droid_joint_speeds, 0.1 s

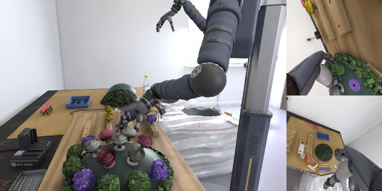R joints 68 77 -28 114 81 -98 30, 456 -393 603, 0 0 -100, 100 0 0, 96, tips 15 -12 123, 21 106 124, 4 106 125, -13 107 122, -28 104 102. L joints 3 49 -47 111 -18 -90 23, 376 405 153, -10 85 -51, -95 6 29, 41, tips 15 -17 124, 24 -73 125, 6 -73 125, -10 -42 56, -22 -42 51. Torso joints 838. Base. Camera 71 1004 471, 36 -90 -24, -93 -37 1

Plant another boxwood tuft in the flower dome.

[0.00, 0.00, 0.00, 0.00, 0.00, 0.00, 0.00, 0.00, 0.000, 0.000, 0.000, 0.000, 0.000, 0.000, 0.000, 0.000, 0.000, 0.000, 0.000, 0.000, 0.000, 0.000, 0.000, 0.07, -0.06, 0.00, 0.13, 0.00, -0.18, -0.11, 0.49, 0.002, 0.034, 0.000, 0.000, -0.037, 0.000, 0.000, -0.032, 0.000, 0.004, 0.010, 0.015, 0.000, 0.000, 0.000, 0.000, 0.000, 0.000, 0.00]
